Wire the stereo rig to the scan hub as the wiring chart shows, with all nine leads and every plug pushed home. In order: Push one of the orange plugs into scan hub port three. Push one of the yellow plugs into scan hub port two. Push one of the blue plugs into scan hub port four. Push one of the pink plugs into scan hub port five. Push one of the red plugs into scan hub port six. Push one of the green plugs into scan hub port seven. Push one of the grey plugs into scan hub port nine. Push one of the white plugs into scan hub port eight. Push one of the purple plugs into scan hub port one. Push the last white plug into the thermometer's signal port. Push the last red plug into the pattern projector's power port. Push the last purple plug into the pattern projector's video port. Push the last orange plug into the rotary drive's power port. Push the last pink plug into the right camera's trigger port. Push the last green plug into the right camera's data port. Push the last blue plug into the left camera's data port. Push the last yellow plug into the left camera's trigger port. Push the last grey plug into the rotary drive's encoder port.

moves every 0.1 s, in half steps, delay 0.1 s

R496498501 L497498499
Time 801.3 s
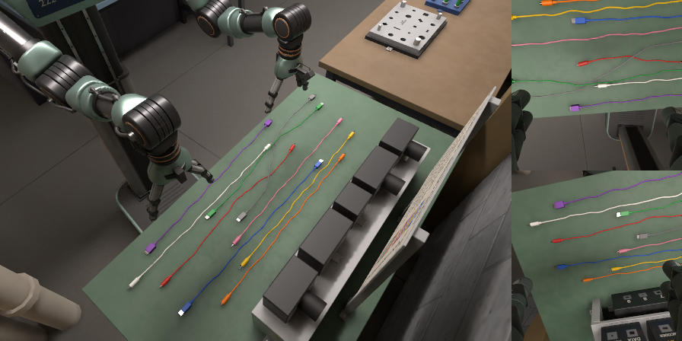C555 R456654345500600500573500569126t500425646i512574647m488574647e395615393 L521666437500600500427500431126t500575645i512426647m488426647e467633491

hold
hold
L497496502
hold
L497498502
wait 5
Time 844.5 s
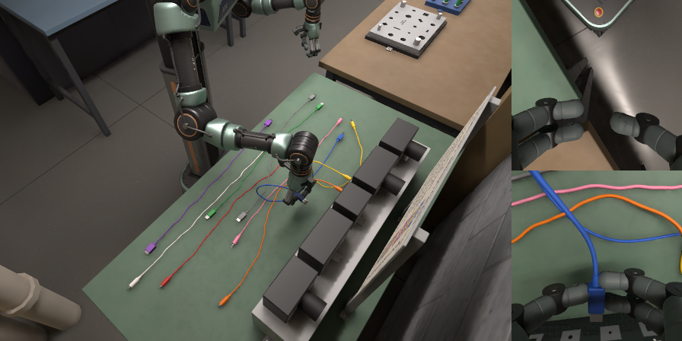C555 R533720383504600498566499575008t500486629i512509630m488512631e455667414 L554713556500600500465500594023t500521629i512481630m488481630e486676592

R580540523498484501500
R556540501
R527528489499498498500
R508514490
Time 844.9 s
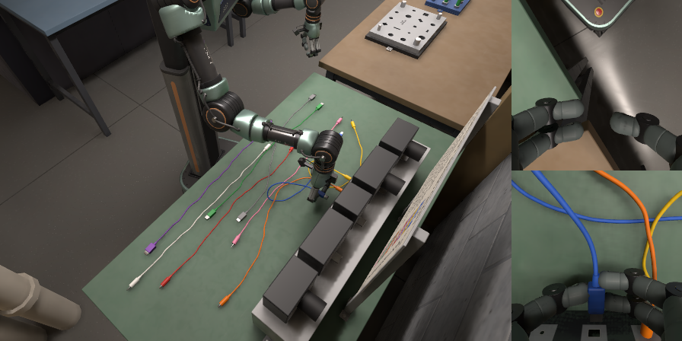C555 R548728387504600498557500582008t500486629i512509630m488512631e474668424 L554714556500600500465500594023t500521629i512481630m488481630e486676592

hold
R498498501
hold
hold
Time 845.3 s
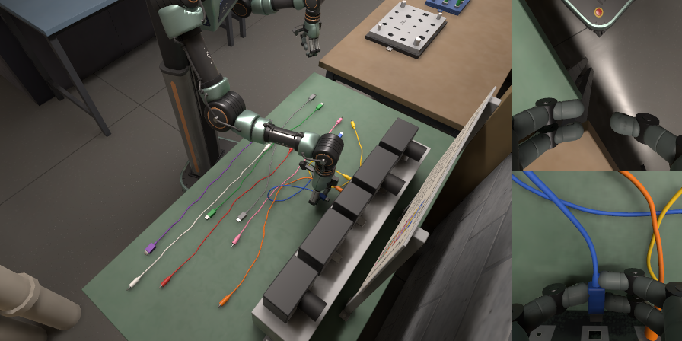C555 R549729387504600498557499582008t500486629i512509630m488512631e475667423 L554713556500600500465500594023t500521629i512481630m488481630e485676592

hold
R497498499
R496498498
hold
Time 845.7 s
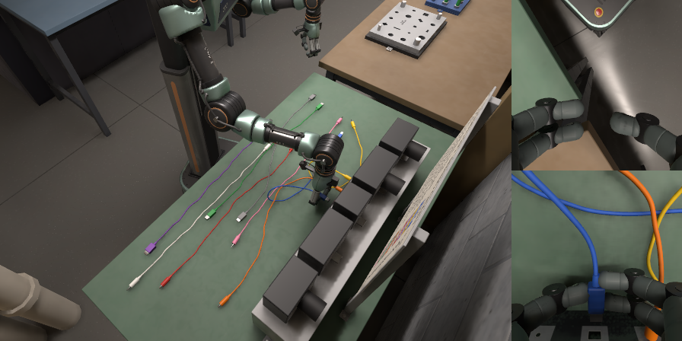C555 R549729386504600498557499582008t500486629i512509630m488512631e475667423 L554713556500600500465500594023t500521629i512481630m488481630e486676592

hold
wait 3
R507498496499502498500
R513496491498504497500
R513496491501504497500
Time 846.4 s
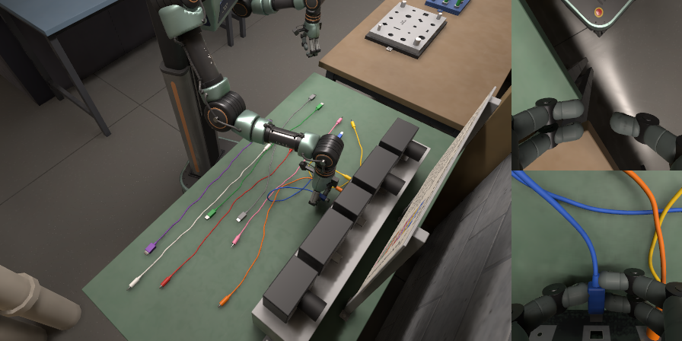C555 R549729386505600497558499582008t500486629i512509630m488512631e476667423 L554713556500600500465500594023t500521629i512481630m488481630e486676592

R512498492
R511498491
R511496491
R511496491
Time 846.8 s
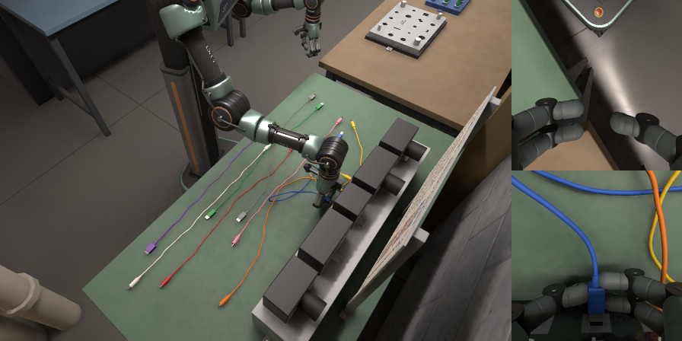C555 R553729383506600498559498581008t500486629i512509630m488512631e479665422 L554713556500600500465500594023t500521629i512481630m488481630e486676592

R511496491
R514496488
R516494487
R519492485
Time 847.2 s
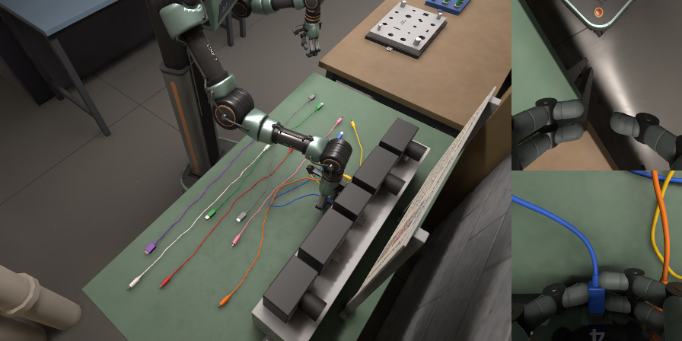C555 R554729382505600498559499581008t500486629i512509630m488512631e482663421 L554713557500600500465500594023t500521629i512481630m488481630e486676592

R522490483
R519492485
hold
R514492488
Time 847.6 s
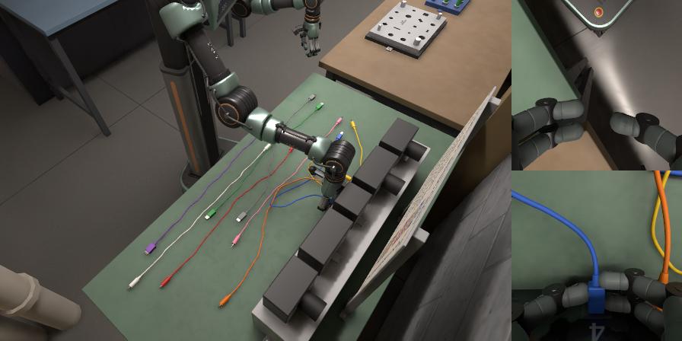C555 R555729381505600498559499581007t500486629i512509630m488512631e485661421 L553713557500600499465501594023t500521629i512481630m488481630e486676592

R507494493
R503496498
R500498500
R500498500
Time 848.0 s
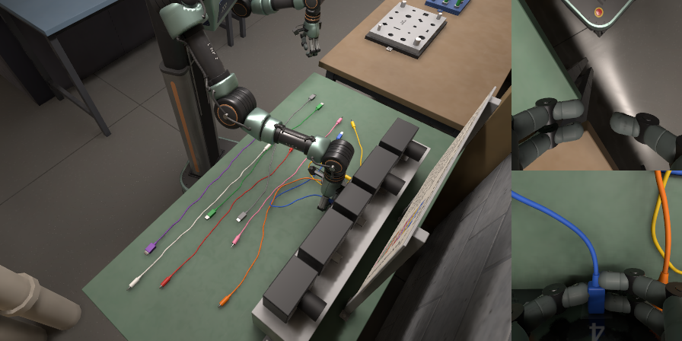C555 R555729381506600498559499581007t500486629i512509629m488512631e483662421 L554713556500600500465500594023t500521629i512481630m488481630e486676592

hold
hold
R500498500t500515490i500488494m500486492 L495502503500492500500t500499500i500501500m500501500
R498498501t500507495i500497497m500494496 L493508507499482498500
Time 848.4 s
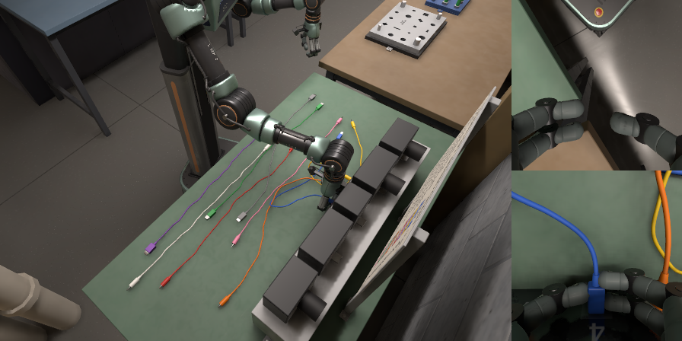C555 R555729381506600497559499581007t500486629i512509629m488512631e483662421 L554713556500600500464500593023t500521629i512481630m488481630e486676592

R498496501t500498500i500506500m500503499 L489516512499464498500
R497494502t500494501i500509501m500506500 L484522516498448497500
R494484506500502500500t500494501i500509501m500507500 L477530520499438496500
R484474513500504500500i500507501m500505500 L473534525499432496500
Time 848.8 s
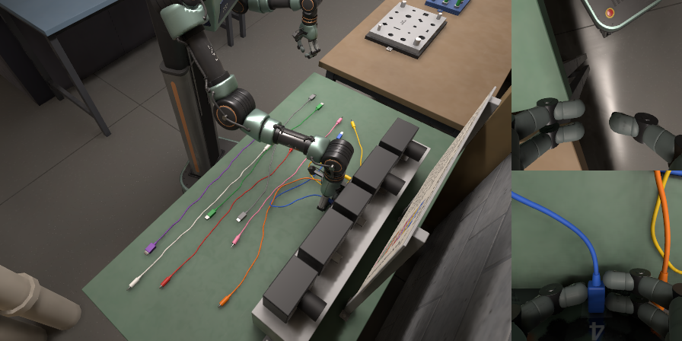C555 R555728381506600497559499581016t500482629i512515630m488516631e482663421 L551718559502600499438502578021t500520629i512482630m488482630e482674596

R461466531501508502500t500499500i500502500m500502500 L475532524499434496500
R438462548501516502500 L480528521499442496500
R421468562501520504500i500499500 L486520514499460496500
R410474574503524505500 L489514509499476498500
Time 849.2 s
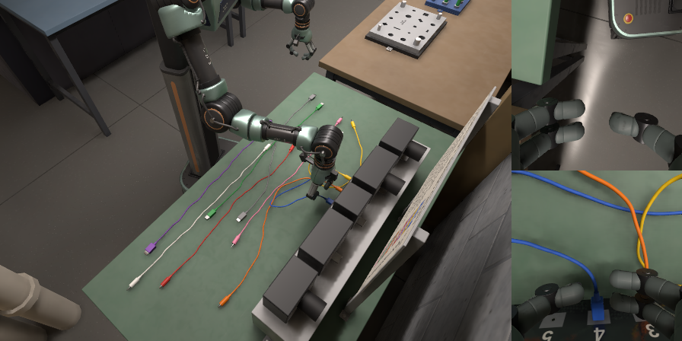C555 R546721389505600497566499575022t500480630i512519630m488519631e473668423 L547725564505600501410504542021t500520629i512482630m488482630e475671602

R411482579502524503500 L493506504499490498500
R409486583503524505500
R407486584505526504500
R411486579505524504500 L498498501500500500500
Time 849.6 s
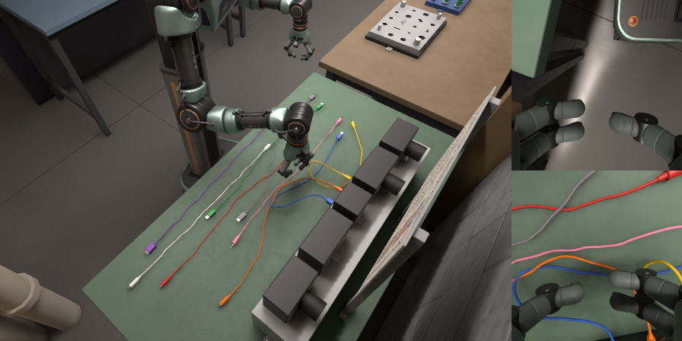C555 R526717407502600498579500562022t500480630i512518630m488519631e453674429 L546726565506600500407505536021t500520629i512482630m488482630e473670603

R417488574502520503500
R426488566502514503500
R447490547504508502500
R467494529
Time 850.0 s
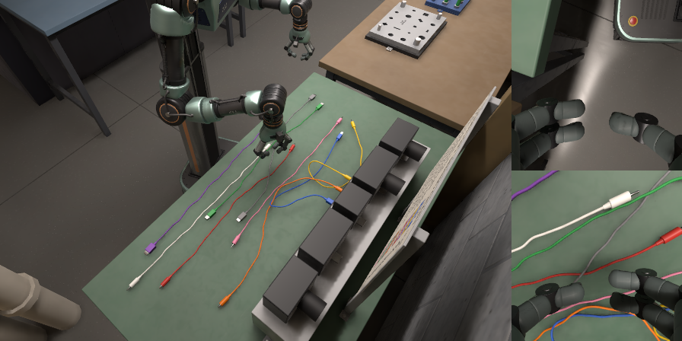C555 R509714422500600499586500551021t500480630i512518630m488519631e435676438 L546726565506600500407505535021t500520629i512482630m488482630e473670603

R484498513
hold
hold
hold
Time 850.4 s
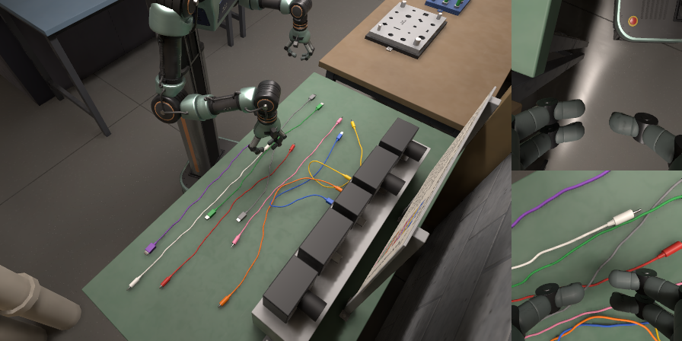C555 R506714425500600500586500550021t500480630i512518630m488519631e431676441 L546726565506600501407505536021t500520629i512482630m488482630e473670603

hold
hold
B500496496
B499486486
B498471471
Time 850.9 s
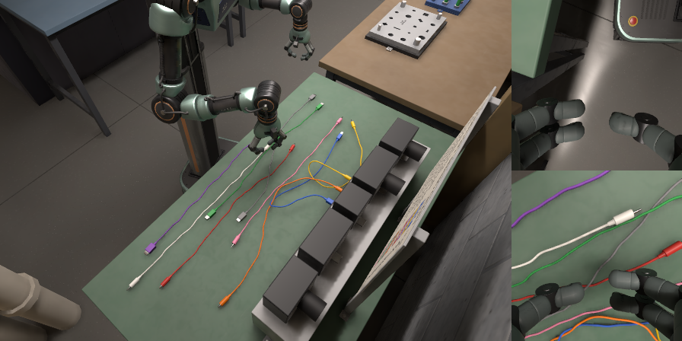C555 R506714424500600500587500550021t500480630i512518630m488519631e431676440 L546726564506600500407505536021t500520629i512482630m488482630e473670602

B497457458
B497448449
B496445445
B496446446
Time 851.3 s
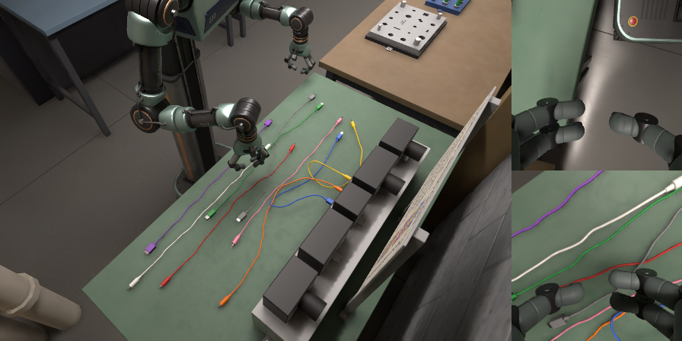C555 R487714403500600500592500539021t500480630i512518630m488519631e414676427 L543726537505600500412505547021t500520629i512482630m488482630e475670583

B496451450
L499500506 B497463463
B498476476
B499491490
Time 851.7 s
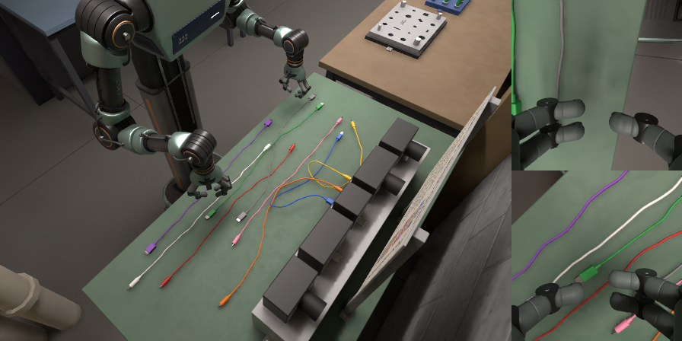C555 R460714379500600501597499525021t500480630i512518630m488519631e392676415 L535726503506600500419505559021t500520629i512482630m488482630e476670560

hold
hold
R499498503498500501500
hold
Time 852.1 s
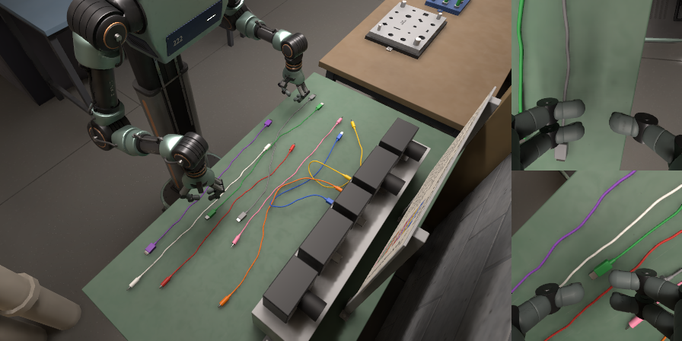C555 R458714378500600500597500524021t500480630i512518630m488519631e390676414 L535726501505600499421505561021t500520629i512482630m488482630e476670558

hold
hold
hold
hold
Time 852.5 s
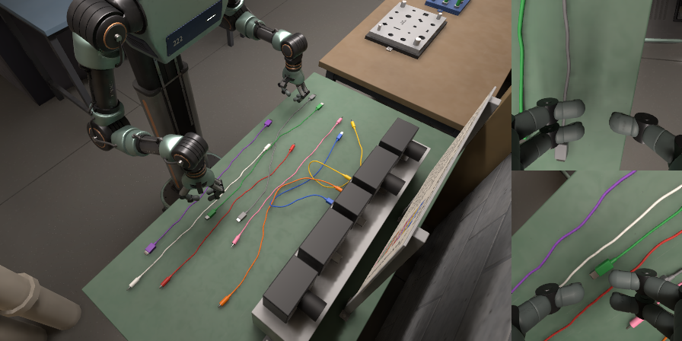C555 R457714377500600500597500524021t500480630i512518630m488519631e390676414 L534726500506600499421505560021t500520629i512482630m488482630e476670558

L511498495
L525498483
L547498469
L568498457
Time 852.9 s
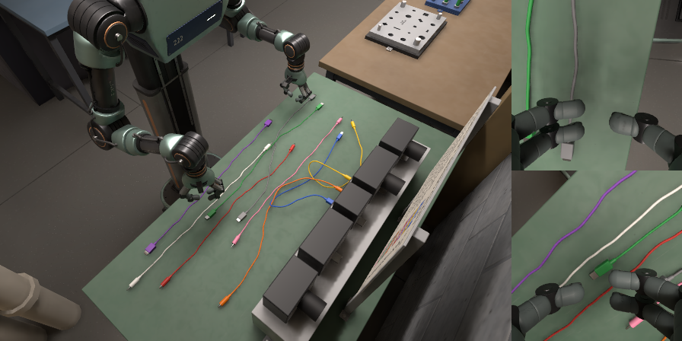C555 R457714378500600500597500524021t500480630i512518630m488519631e390676414 L537726499505600499421505561021t500520629i512482630m488482630e478671555

L584496446
L591496442
L594496439
L591496442
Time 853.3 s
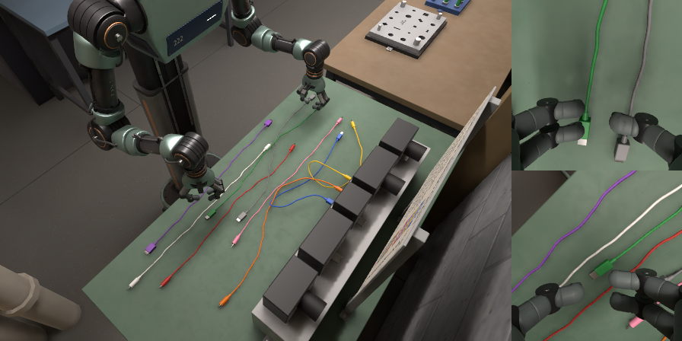C555 R457714377500600500597500524021t500480630i512518630m488519631e390676414 L555726487505600499420505560021t500520629i512482630m488482630e491677539

L584494446
L576494452
L553496467
L531496482
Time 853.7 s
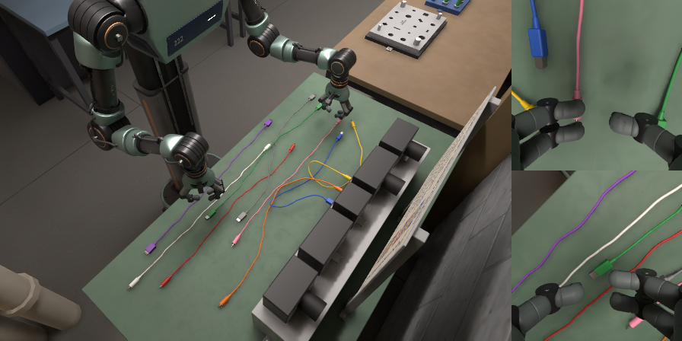C555 R457714377500600500597500524021t500480630i512518630m488519631e390676414 L574725475505600499420504560021t500520629i512482630m488482630e506675522

L513496491
hold
L498500501
hold
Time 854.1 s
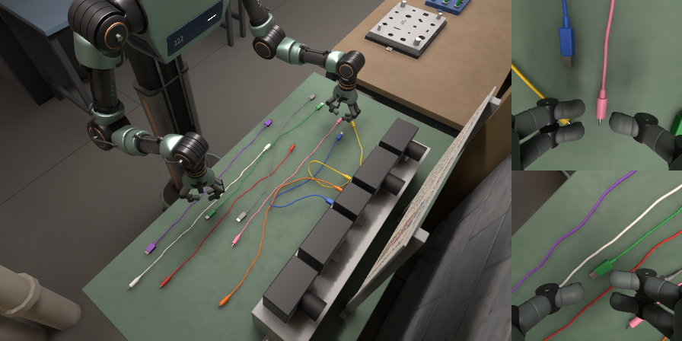C555 R457714378500600500597500524021t500480630i512518630m488519631e390676414 L578725472505600499421505561021t500520629i512482630m488482630e510674518

L498500501500502500500
L497500499
L494506499500502500500
L492514498500502500500
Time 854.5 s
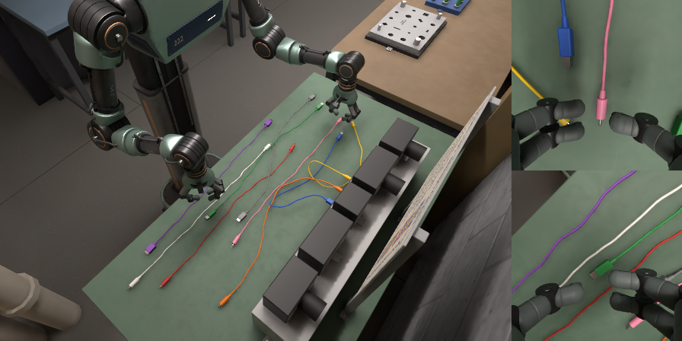C555 R457714377500600500597500524021t500480630i512518630m488519631e390676414 L578725472505600499421505561021t500520629i512482630m488482630e510674518

L489520498500502500500
L489524498
L492528498
L498528501
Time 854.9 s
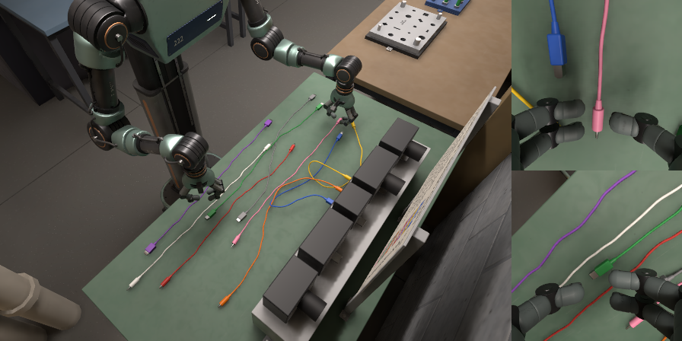C555 R457714377500600500597500524021t500480630i512518630m488519631e390676414 L576730472505600499422505562021t500520629i512482630m488482630e508675517

L503526505
L509516513
L511506517
L507502510
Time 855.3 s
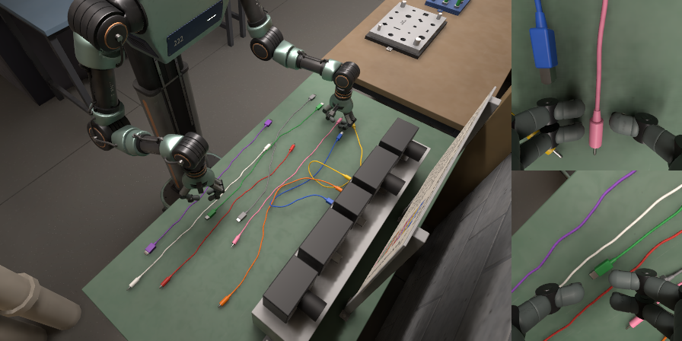C555 R457714377500600500597500524021t500480630i512518630m488519631e390676414 L577736473505600499422504562021t500520629i512482630m488482630e508674517

L499504503
L497504499
hold
hold
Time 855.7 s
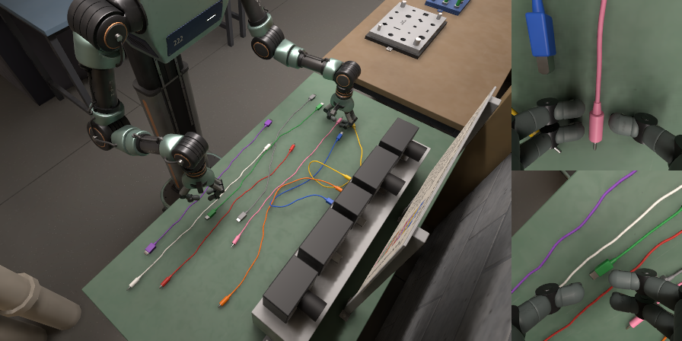C555 R457714378500600500597500524021t500480630i512518630m488519631e390676414 L578736474505600499422505562020t500519628i512482630m488482630e509674518

L496502498t500497501i500505500m500505500
hold
L496502498t500497501i500505500m500505500
Lt500497501i500505500m500505500
Li500505500m500505500
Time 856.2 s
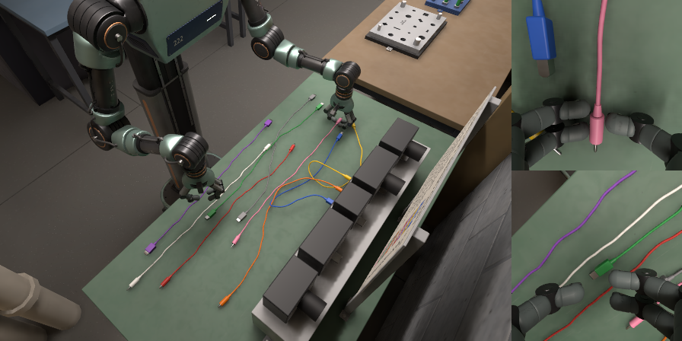C555 R457714377500600500597500524021t500480630i512518630m488519631e390676414 L578736473505600499422505562012t500516629i512487630m488487630e509674518

Lt500497501i500505500m500505500
Lt500502501i500505500m500499500
Lt500499499i500502499m500502498
Lt500493495i500505496m500507495
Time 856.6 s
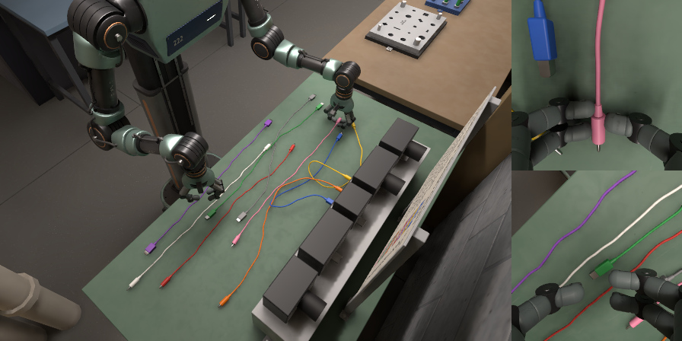C555 R457714377500600500597500524021t500480630i512518630m488519631e390676414 L578736473505600499422505562008t500515629i512491631m488488631e509674518

Lt500487492i500508494m500512493
Lt500486492i500511493m500513493
Lt500487493m500512494
Li500511494
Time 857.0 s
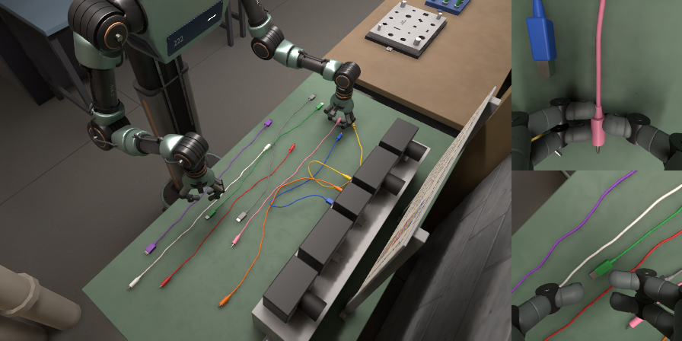C555 R457714377500600500597500524021t500480630i512518630m488519631e390676414 L578736473505600499422505562005t500513627i512492629m488490630e508674518

hold
L498500501500502500500
L498492501500508500500
L497482499500516500500
L498468497500534500500
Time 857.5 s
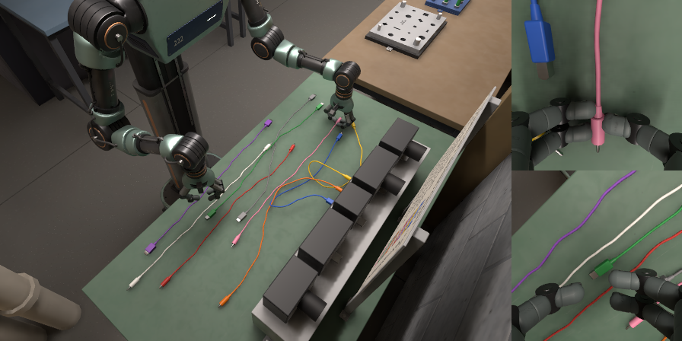C555 R457714377500600500597500524021t500480630i512518630m488519631e390676414 L578735473505600499425505565005t500513628i512492630m488490630e508674518

L496460493500552500500
L493458483500562500500
L490458471500568500500
L485464460503570501500
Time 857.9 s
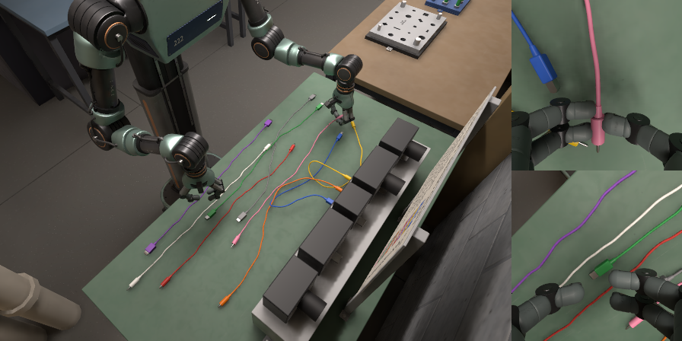C555 R457714378500600500597500524021t500480630i512518630m488519631e390676414 L577727470504600497456505590005t500513628i512492630m488490630e509674518

L483472453503570501500
L481478450500570500500
L481482450500570500500
L480486448502570499500
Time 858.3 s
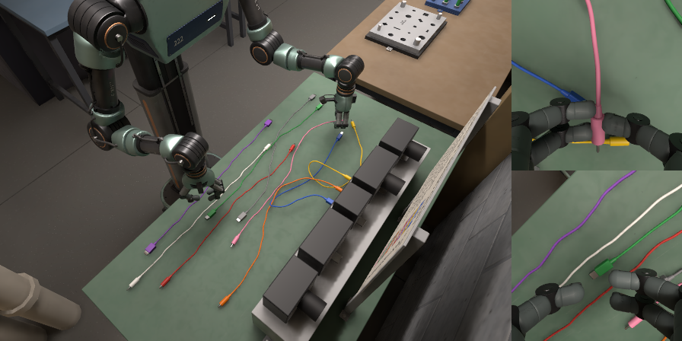C555 R457714377500600500597500524021t500480630i512518630m488519631e390676414 L573722460502600496508504600005t500513628i512492630m488490630e508674509

L482488447502570499500
L482492452502564499500
L483494453500558500500
L484496462500540500500
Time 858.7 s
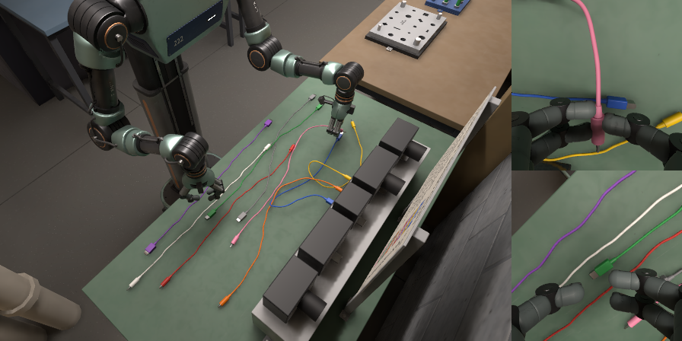C555 R457714377500600500597500524021t500480630i512518630m488519631e390676414 L569720448501600496555503583005t500513628i512492630m488490630e506672499

L489496473500520500500
L494498487500508500500
hold
L498498501
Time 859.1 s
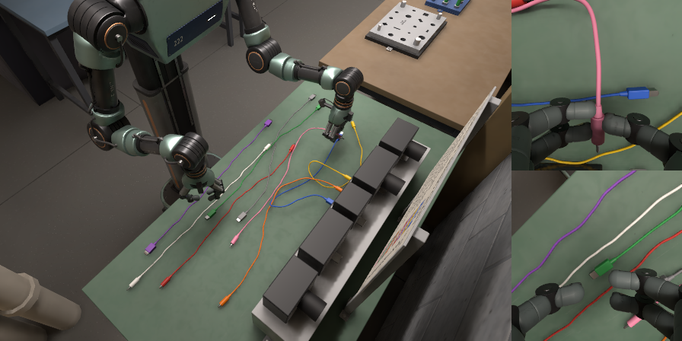C555 R457714377500600500597500524021t500480630i512518630m488519631e390676414 L567720443500600496567503574005t500513628i512492630m488490630e505671494

hold
hold
B501494500
B502483500
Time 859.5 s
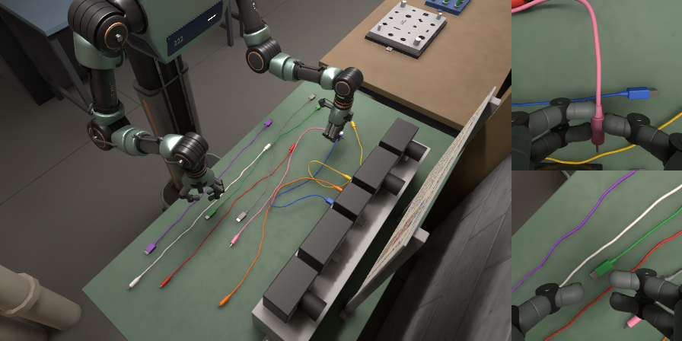C555 R457714377500600500597500524021t500480630i512518630m488519631e390676414 L567720443500600496567503574005t500513628i512492630m488490630e504671493

B503470500
B504459500
B506450500
B507444500
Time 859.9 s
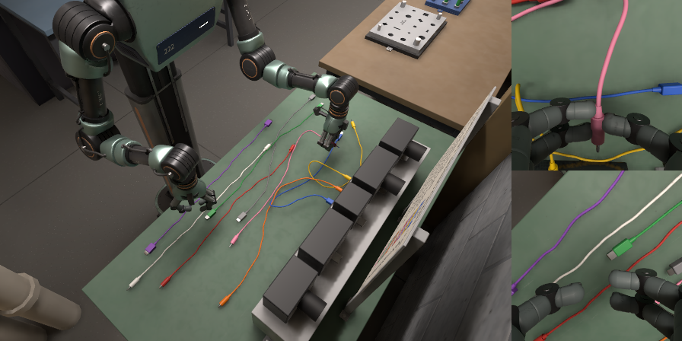C555 R450714365500600500597500524021t500480630i512518630m488519631e384676404 L560720431500600496567503574005t500513628i512492630m488490630e499671483

B507439499
B507438499
B507437500
B507439500
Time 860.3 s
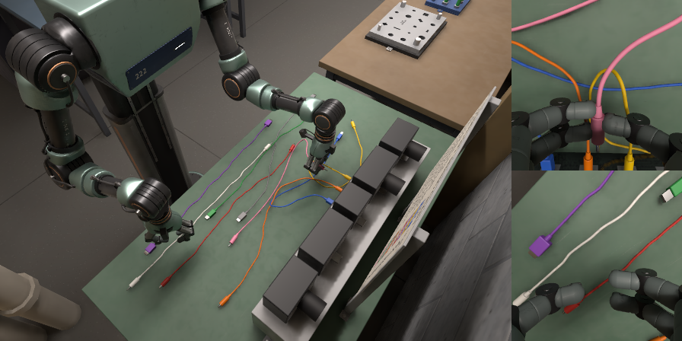C555 R437714341500600500597500524021t500480630i512518630m488519631e371676381 L547720407500600496567503574005t500513628i512492630m488490630e486671460

L499498503 B506442500
B506450500
B505458500
B504469500
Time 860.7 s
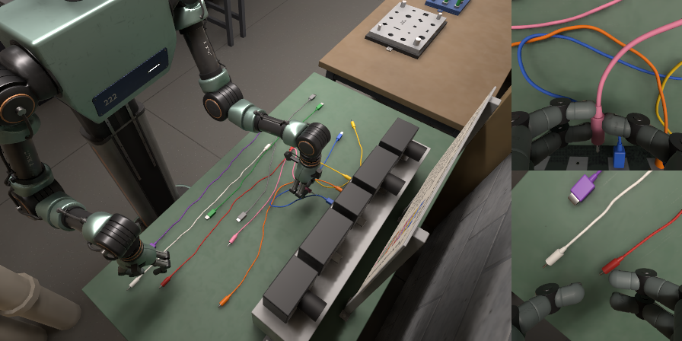C555 R424714320500600500597500524021t500480630i512518630m488519631e358676359 L534719385500600497567502574005t500513628i512492630m488490630e473671438

B502480500
hold
hold
hold
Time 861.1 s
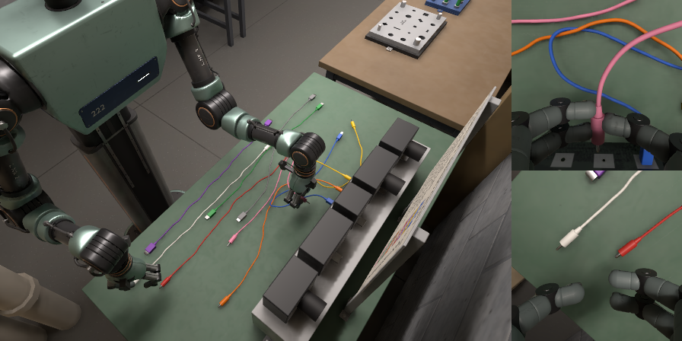C555 R421714314500600500597500524021t500480630i512518630m488519631e354676351 L531719379500600497567502574005t500513628i512492630m488490630e469671430

hold
hold
hold
hold
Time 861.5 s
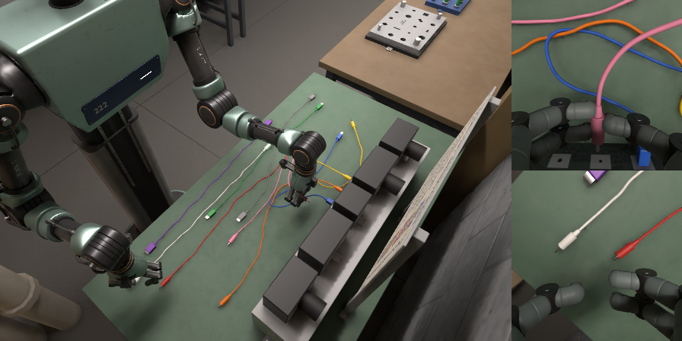C555 R421714314500600500597500524021t500480630i512518630m488519631e354676351 L531720380500600496567503574005t500513628i512492630m488490630e469671430

hold
hold
L507506500
L517514496
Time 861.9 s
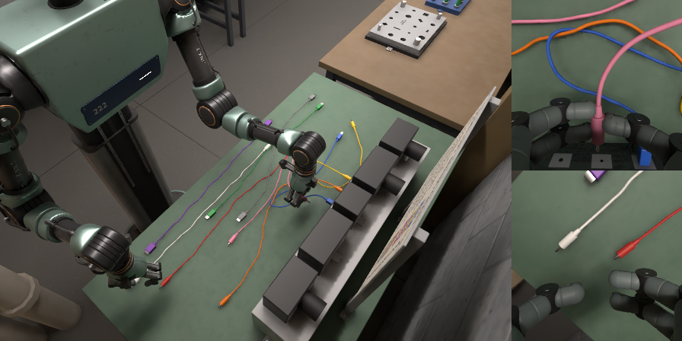C555 R421714314500600500597500524021t500480630i512518630m488519631e354676351 L532720380500600496567503574005t500513628i512492630m488490630e469671430

L526528488
L530538480
L526534481
L518522488
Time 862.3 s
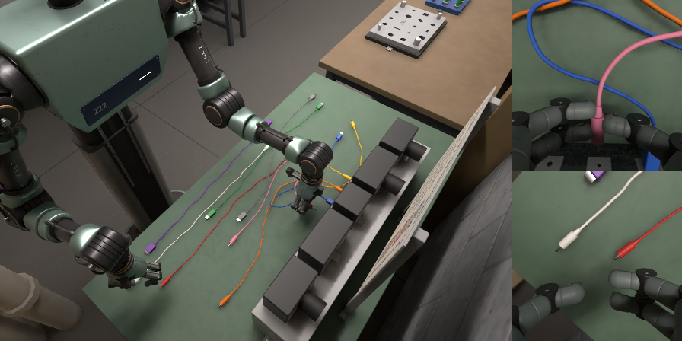C555 R421714314500600500597500524021t500480630i512518630m488519631e354676351 L537727376500600497567503574005t500513628i512492630m488490630e474668428

hold
hold
L497498502
hold
